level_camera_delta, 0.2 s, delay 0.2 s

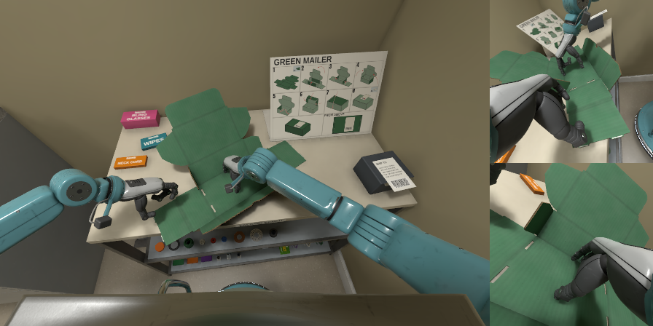R -46 606 360, -12 99 -7, -46 1 89, 47, tips 14 7 126, 15 95 126, 6 44 72. L -233 557 244, 18 97 -15, -68 2 -73, 33, tips 16 -13 113, 16 -78 109, 6 -44 74. Base. Head 0 54. Camera 624, 0 81 58, 100 0 0

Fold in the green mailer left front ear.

R505517495501501500512t502488499i500502500m500500500 L496512489508505505494t500496495i500501498m500500499 B500500500
